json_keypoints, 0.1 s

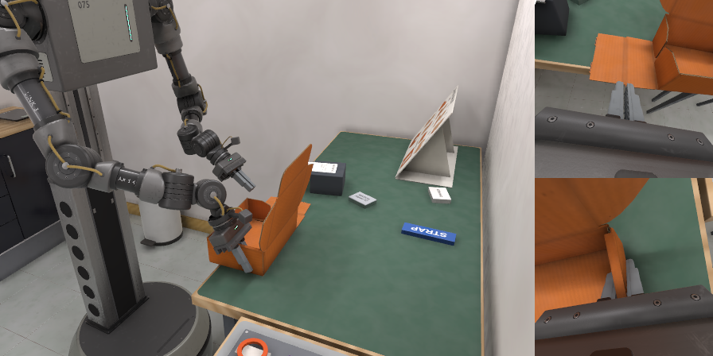R 631 -139 840, 47 3 -88, 7 -100 0, 9. L 456 170 882, 81 -3 -58, -4 -100 0, 4. Base. Camera 1074 -835 1476, -44 79 -43, 88 47 -3
{"right": {"points": [574.2, -142.5, 945.8, 630.0, -124.4, 840.1, 632.0, -153.7, 840.1]}, "left": {"points": [358.7, 174.1, 952.1, 455.5, 158.3, 882.0, 456.5, 182.5, 882.0]}, "base": [0.0, 0.0, 0.000]}

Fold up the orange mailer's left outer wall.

{"right": {"points": [571.5, -144.1, 924.2, 630.8, -129.9, 820.4, 632.1, -149.9, 820.4]}, "left": {"points": [362.7, 170.7, 940.6, 459.2, 157.1, 869.9, 460.0, 177.1, 870.0]}}
